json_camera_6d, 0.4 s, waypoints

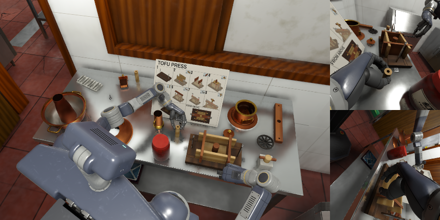R 289 308 1103, 7 23 97, -97 -19 12, 21, tips 15 29 124, 24 65 126, 7 65 125, -10 41 65, -21 39 59. L 70 95 1318, -1 100 9, -100 -1 3, 17, tips 15 -31 124, 23 -64 125, 6 -63 125, -10 -40 61, -21 -40 55. Base. Camera 1179, -2 -61 -79
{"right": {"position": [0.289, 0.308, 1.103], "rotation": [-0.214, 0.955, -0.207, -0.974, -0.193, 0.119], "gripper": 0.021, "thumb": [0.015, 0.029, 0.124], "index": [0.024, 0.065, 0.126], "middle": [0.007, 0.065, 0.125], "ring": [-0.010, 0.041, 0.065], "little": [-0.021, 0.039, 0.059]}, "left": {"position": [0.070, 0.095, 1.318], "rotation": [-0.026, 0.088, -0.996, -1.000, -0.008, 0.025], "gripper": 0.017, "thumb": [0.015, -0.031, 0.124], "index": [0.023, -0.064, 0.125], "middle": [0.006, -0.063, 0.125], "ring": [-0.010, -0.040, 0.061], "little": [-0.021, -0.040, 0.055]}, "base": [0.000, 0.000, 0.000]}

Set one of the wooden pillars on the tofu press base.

{"right": {"position": [0.289, 0.308, 1.103], "rotation": [-0.214, 0.955, -0.208, -0.974, -0.192, 0.119], "gripper": 0.021, "thumb": [0.015, 0.029, 0.124], "index": [0.024, 0.065, 0.126], "middle": [0.007, 0.064, 0.125], "ring": [-0.010, 0.041, 0.065], "little": [-0.021, 0.039, 0.059]}, "left": {"position": [0.072, 0.087, 1.303], "rotation": [-0.025, 0.089, -0.996, -1.000, -0.008, 0.025], "gripper": 0.003, "thumb": [0.016, -0.041, 0.122], "index": [0.023, -0.059, 0.124], "middle": [0.006, -0.058, 0.123], "ring": [-0.010, -0.041, 0.057], "little": [-0.021, -0.040, 0.053]}, "base": [0.000, 0.000, 0.000]}
